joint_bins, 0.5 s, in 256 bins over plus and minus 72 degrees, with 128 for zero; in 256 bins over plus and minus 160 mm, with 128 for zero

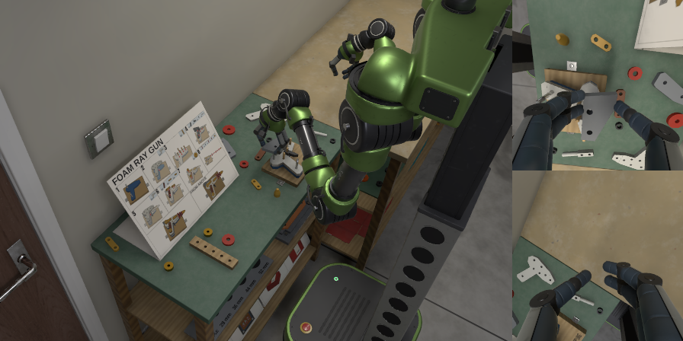R joints 48 0 124 46 -99 110, 422 -460 178, 23 -10 -97, -80 -58 -13, 17, tips 0 -18 145, 12 16 146, -12 16 147. L joints -39 7 107 -24 -83 -143, 465 -37 109, -2 0 -100, 100 2 -2, 40, tips 0 31 145, 12 -25 147, -12 -26 147. Torso joints 708. Base. Camera -116 1025 1281, 35 -59 -73, -84 -54 3

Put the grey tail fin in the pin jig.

128 128 128 128 128 128 33 128 128 128 128 128 128 128 128 128 128 127 127 128 130 129 51 128 128 128 128 128 128 128 128 128 128 128 128 128
